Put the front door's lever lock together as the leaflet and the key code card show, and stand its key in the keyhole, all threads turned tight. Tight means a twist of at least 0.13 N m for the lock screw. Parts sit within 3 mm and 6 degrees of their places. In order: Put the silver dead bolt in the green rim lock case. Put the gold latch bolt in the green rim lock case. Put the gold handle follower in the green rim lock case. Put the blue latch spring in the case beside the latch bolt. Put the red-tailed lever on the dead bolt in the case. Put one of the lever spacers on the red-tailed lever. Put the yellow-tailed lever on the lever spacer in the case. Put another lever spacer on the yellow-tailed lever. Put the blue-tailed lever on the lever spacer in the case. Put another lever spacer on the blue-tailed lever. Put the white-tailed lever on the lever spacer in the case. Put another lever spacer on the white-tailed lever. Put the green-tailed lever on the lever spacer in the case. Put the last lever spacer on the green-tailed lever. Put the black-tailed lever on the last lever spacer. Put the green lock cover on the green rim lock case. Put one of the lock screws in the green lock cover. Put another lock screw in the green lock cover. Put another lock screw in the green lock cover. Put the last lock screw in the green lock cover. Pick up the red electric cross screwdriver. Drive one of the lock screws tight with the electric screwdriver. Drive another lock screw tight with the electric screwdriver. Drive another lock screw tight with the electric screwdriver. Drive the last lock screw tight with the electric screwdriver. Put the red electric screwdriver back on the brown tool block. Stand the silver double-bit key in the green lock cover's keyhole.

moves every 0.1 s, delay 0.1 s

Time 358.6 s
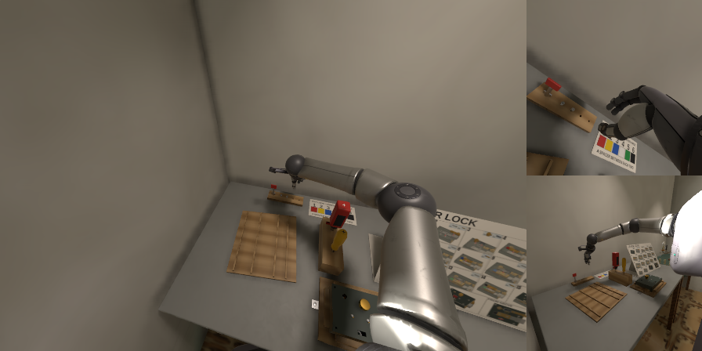C543 R534639381500600499543500590022t512521605i520556606m505557605r492534555e568573302

R488555516501487500500t500503499i500496499m500497499
R491545511501491500500t500502500i500499500m500498500
R495528506
hold
hold
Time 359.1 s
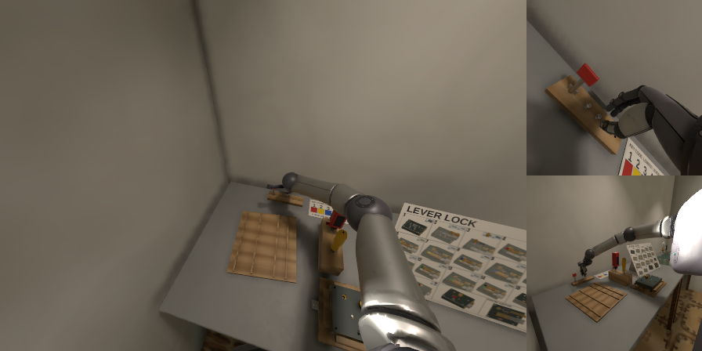C543 R529662388500600500526500596016t512525604i520554605m505554605r492534555e558586306

hold
R500499499500500500500
hold
hold
R499504500
R499508500
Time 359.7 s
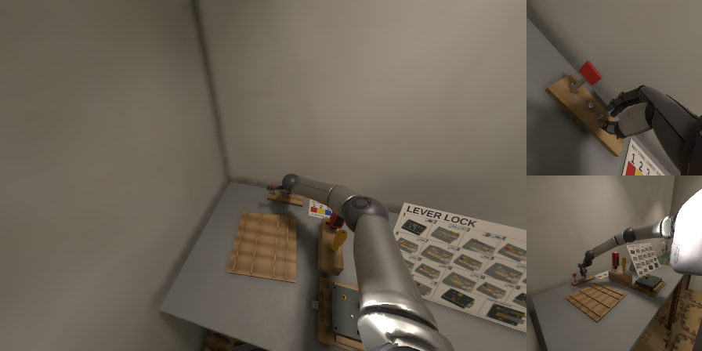C543 R529662388500600500526500597016t512525605i520554606m505553605r492534555e557587306

R498510500
R499508500
R499506499
R499505499
hold
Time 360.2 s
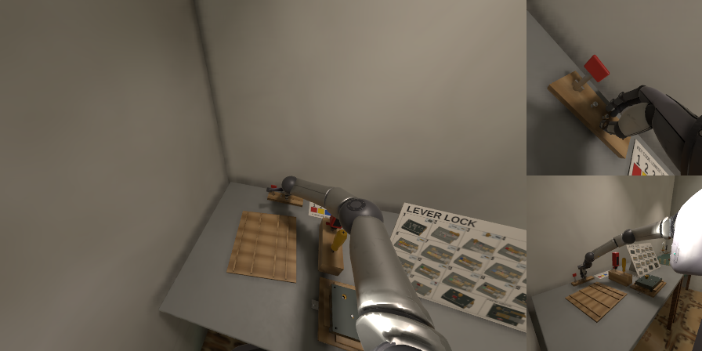C543 R529666389500600500526500597016t512525605i520554606m505553605r492534555e555589306

hold
hold
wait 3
R499498498
hold
hold
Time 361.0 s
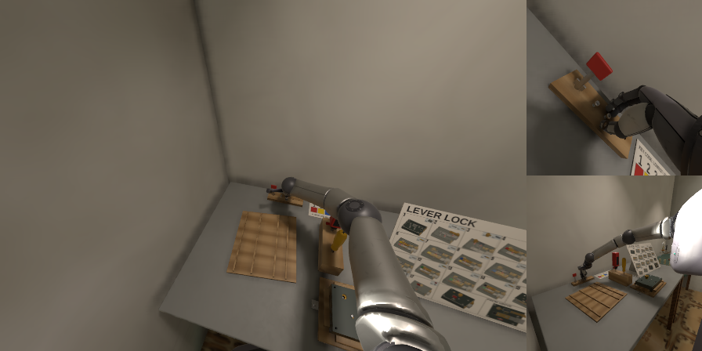C543 R529667389500600500526500597016t512525605i520554606m505553605r492534555e555590306

R500499499
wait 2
Rt500505500i500494500m500495500
hold
Rt500505500i500494500m500495500
Rt500503499i500497499m500498499
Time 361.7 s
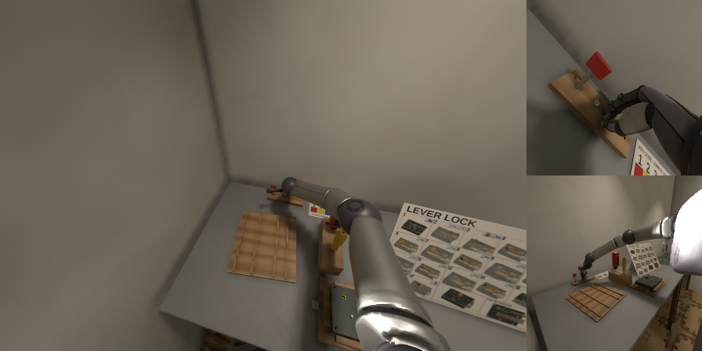C543 R529667389500600500526500597008t513529605i520549606m505549606r492534555e555589306

Rt500505499i500497499m500497499r500500498
Rt500502499m500499499r499500500
Rt500504499i500497499m500498499r500500499
Rr500500498
R499498499
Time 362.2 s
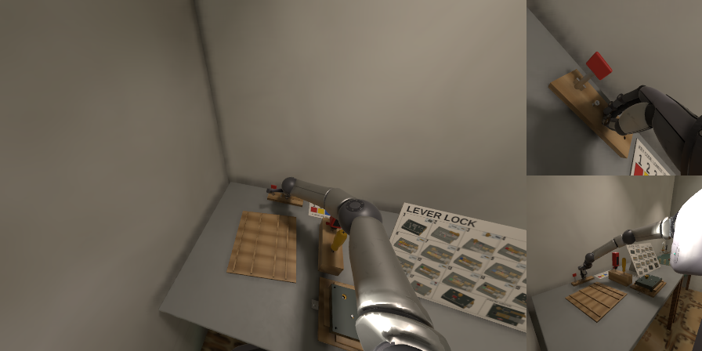C543 R529667389500600500526500597003t513532604i520546605m505547605r491534554e555589306

R499496499i499499500
R499493499r500501498
R500490499
R500488499i500498499
R499486499
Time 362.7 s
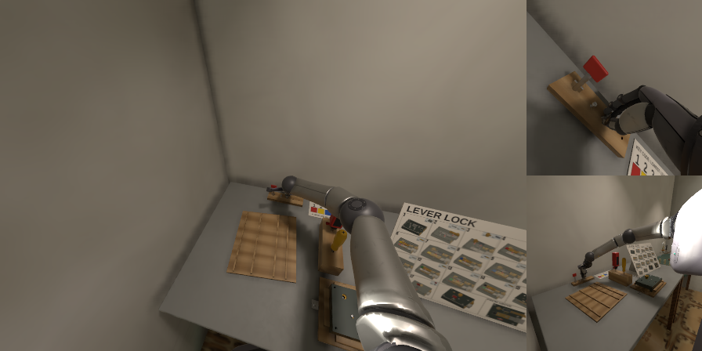C543 R529665389500600500526500596002t512532604i520547605m505547605r492535551e556588306

R498487499
hold
hold
hold
R500499499
hold
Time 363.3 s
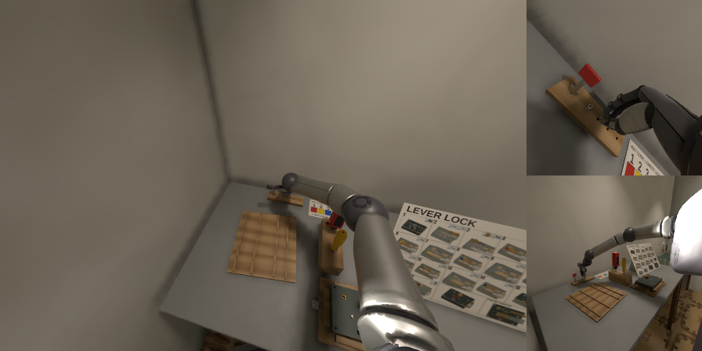C543 R529662389500600500526500597002t512532604i520546605m505547605r492535551e557586306

R497495493500498500500
R491487482500495500500
R484479467500490500500
R477475452500484500500e536479487
R472474442500479500500e539481484
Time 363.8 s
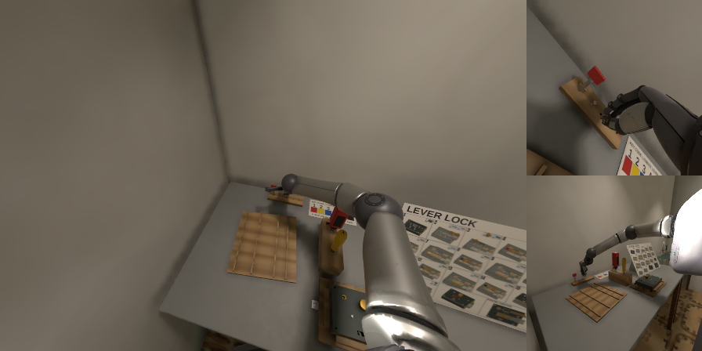C543 R525657382500600500519500598002t512532604i520546605m505547605r492535551e562582304

R469474438500475500500
R468475437500472500500
R468476437499471500500
R468476437499472500500
R469475437499474500500t502503499e517490486
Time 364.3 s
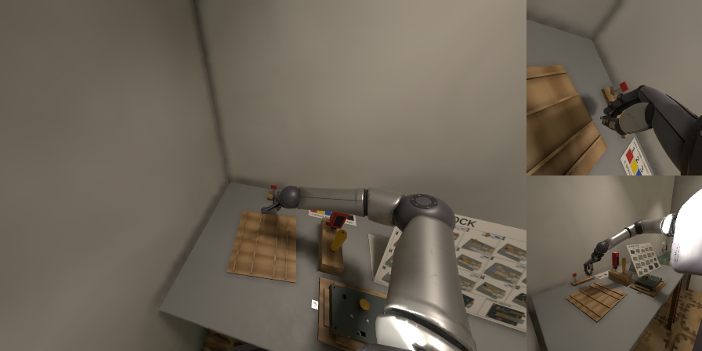C543 R512647356500600501480499598002t512532604i520546605m505547605r492535551e576574297

R472478442499478500500e513493489
R476482451500484500500
R483488466500491500500
R490494481
Rt499502500i499498500
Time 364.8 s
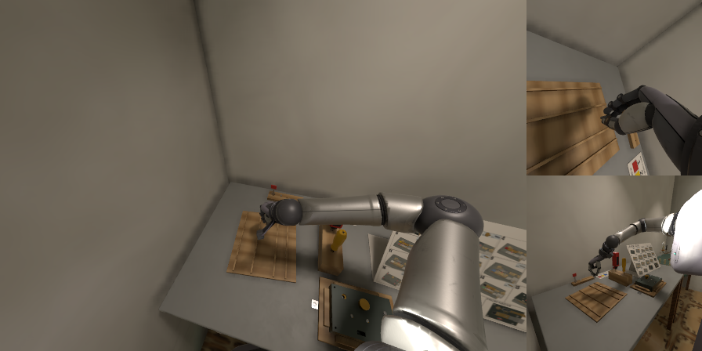C543 R503639336500600501456499590001t514532604i520546605m505547605r492535551e581571293

hold
hold
hold
Rt500504499m500498500
hold
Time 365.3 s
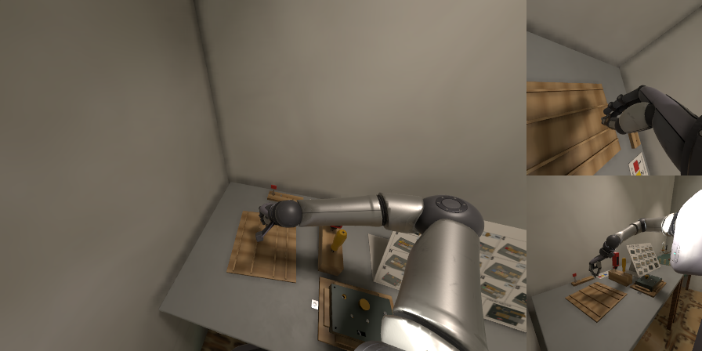C543 R502639334500600500456500590002t513532605i520546605m505547605r492535551e581570293

Rt500503499
Rt500502499
R498500500r500500501
Rt500501500m500499500
Ri500499500r500499502
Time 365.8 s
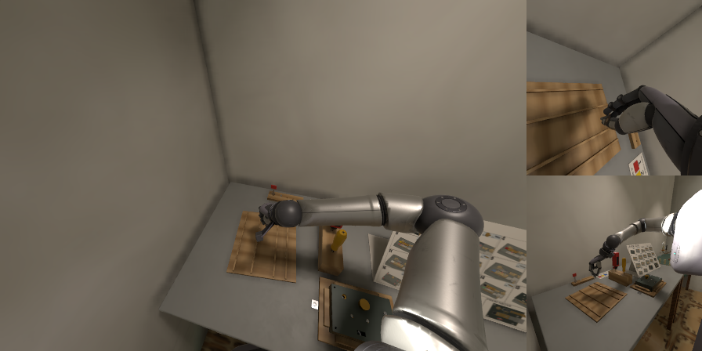C543 R502639334500600500456500590002t513532604i520546605m505547605r492535551e581570293

R499500499t500502499
hold
Rt500502499
Rt499501500 B499500499
B494498491
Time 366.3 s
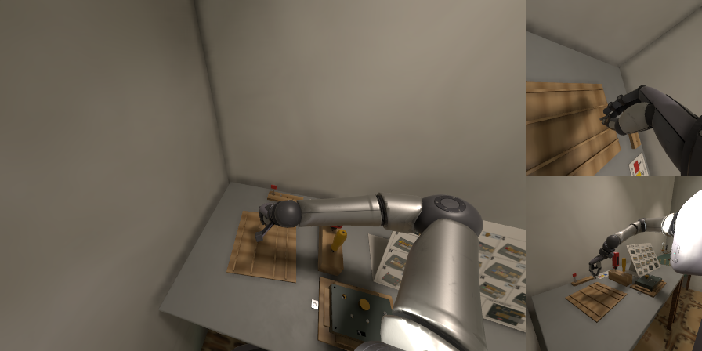C543 R502639334500600500456500590002t513532604i520546606m505547606r492534553e581571293

Rt500502500 B483494477
B471490462
Rt500502499 B461488449
Rt500501499r500500501 B454486438
B450485432
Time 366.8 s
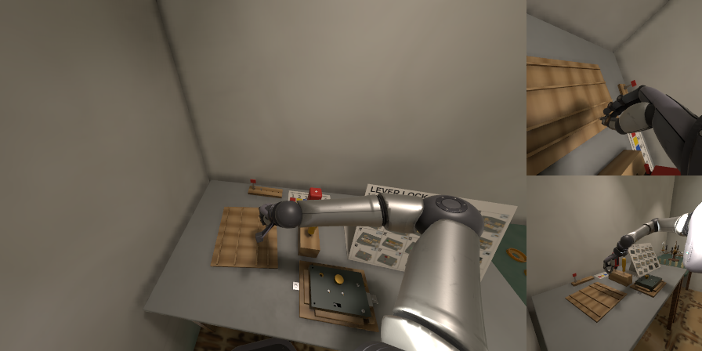C543 R502639333500600500456500590002t513532604i520546606m505547606r492534553e578570296

Rt500501500 B449485431
Rt500502500 B451485434
Rt500504499m500498499 B456487441
Rt500503499r500500499 B465489452
Ri500498499 B475492465
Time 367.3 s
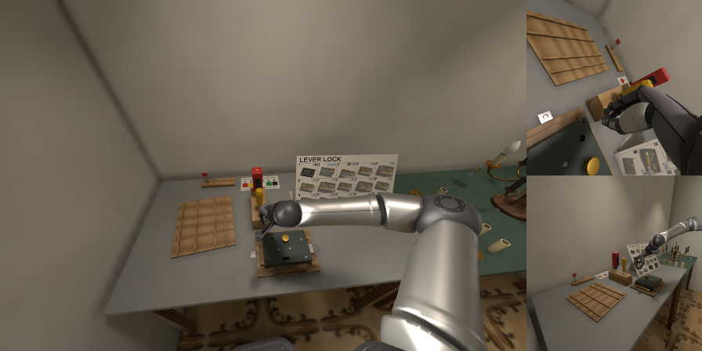C543 R501639334500600500456499590002t513532604i520546606m505547606r492534554e578571298

Rt500501500 B487495481
hold
Ri499500500r500500501
hold
hold
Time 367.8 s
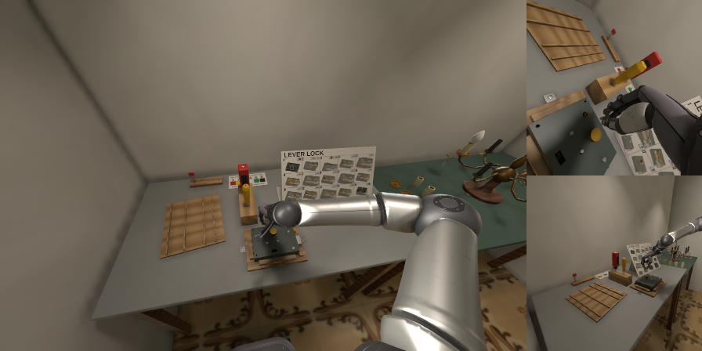C543 R501639334500600500456500590002t512531605i520545605m505546605r492534553e581571293

Ri500499500m500499500
hold
hold
hold
R494505487500497500500
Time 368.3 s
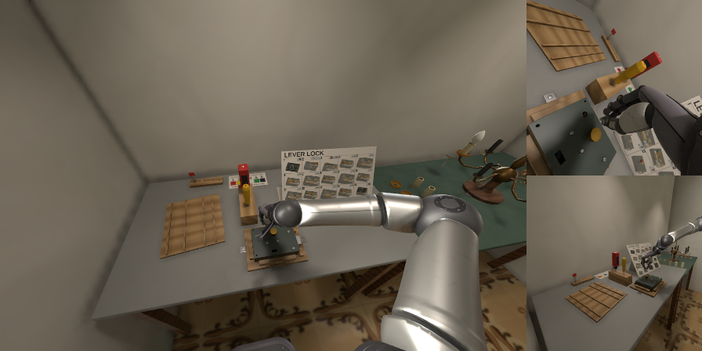C543 R502639334500600500456500590002t512531605i520546606m505547606r492534554e581571293

R488512474500493500500
R481522459500488500500r500500501
R478528452500484500500
R481532459500485500500
R487531472500489500500e493519507
